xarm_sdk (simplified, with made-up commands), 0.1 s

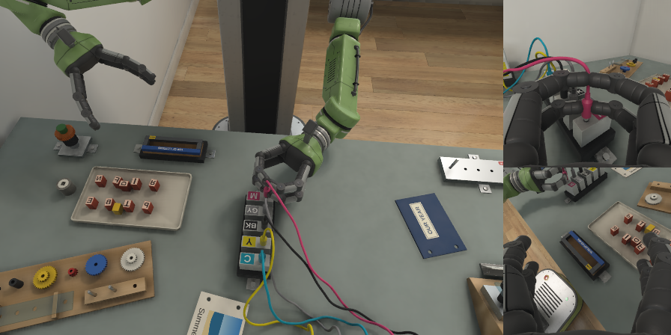R 362 -333 151, 54 62 -57, 65 -74 -18, 126, tips 18 -74 147, 18 74 147, -18 74 147, -18 -74 147. L 563 -57 94, 70 -71 3, -71 -70 2, 0, tips 18 6 130, 18 -4 131, -18 -10 129, -18 11 129. Base. Camera 859 -98 625, -55 3 -84, 7 100 -1
right.set_servo_cartesian([362.0, -332.9, 151.3, -162.3, -53.4, 26.9])
right.set_gripper_position(850)
right.move_thumb(18.4, -73.8, 146.7)
right.move_index(18.4, 73.6, 146.7)
right.move_middle(-18.4, 73.6, 146.7)
right.move_ring(-18.4, -73.6, 146.7)
left.set_servo_cartesian([562.7, -56.6, 93.6, 39.1, -88.0, 95.3])
left.set_gripper_position(0)
left.move_thumb(17.9, 6.5, 130.4)
left.move_index(18.4, -4.1, 130.7)
left.move_middle(-18.4, -10.5, 128.8)
left.move_ring(-18.4, 11.0, 129.1)
base.move(0.0, 0.0, 0.0)

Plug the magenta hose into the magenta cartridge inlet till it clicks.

right.set_servo_cartesian([361.7, -332.8, 151.4, -162.4, -53.4, 27.0])
left.set_servo_cartesian([562.0, -57.1, 85.0, 40.2, -88.0, 94.3])
left.move_thumb(18.3, -14.4, 112.2)
left.move_index(18.4, 27.4, 100.4)
left.move_middle(-18.4, 19.3, 104.4)
left.move_ring(-18.4, -20.0, 104.1)
